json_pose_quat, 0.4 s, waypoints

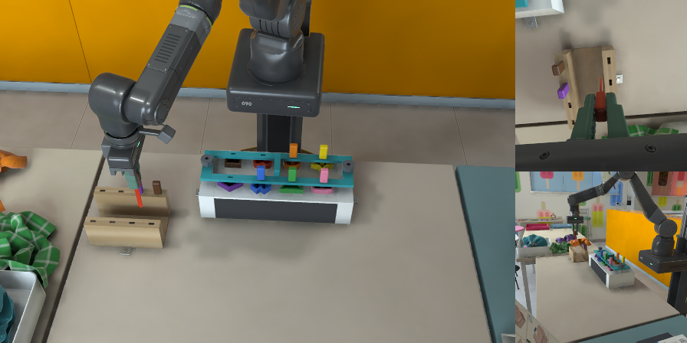R 617 -246 204, 0 0 -100, 100 5 0, 11. Base. Camera 1396 104 1125, -67 -8 -74, -11 99 0
{"arm": {"position": [0.617, -0.246, 0.204], "rotation": [0.001, 0.689, 0.725, 0.001], "gripper": 0.011}, "base": [0.000, 0.000, 0.000]}

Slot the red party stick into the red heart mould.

{"arm": {"position": [0.526, -0.135, 0.216], "rotation": [0.000, 0.689, 0.725, 0.000], "gripper": 0.008}}
